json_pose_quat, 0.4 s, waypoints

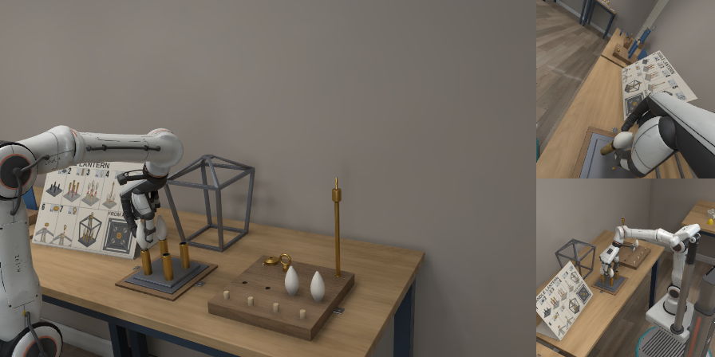R 484 204 112, -1 -1 -100, 8 100 -1, 21, tips 18 37 176, 25 94 178, 9 63 93, -14 60 83, -31 58 76. Base. Camera -231 -965 680, 69 65 -31, 67 -74 -6
{"arm": {"position": [0.484, 0.204, 0.112], "rotation": [0.003, -0.040, -0.999, 0.006], "gripper": 0.021, "thumb": [0.018, 0.037, 0.176], "index": [0.025, 0.094, 0.178], "middle": [0.009, 0.063, 0.093], "ring": [-0.014, 0.060, 0.083], "little": [-0.031, 0.058, 0.076]}, "base": [0.000, 0.000, 0.000]}

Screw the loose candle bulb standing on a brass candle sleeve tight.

{"arm": {"gripper": 0.002, "thumb": [0.003, 0.051, 0.176], "index": [0.041, 0.080, 0.177], "middle": [0.009, 0.064, 0.096], "ring": [-0.014, 0.059, 0.086], "little": [-0.030, 0.058, 0.078]}}
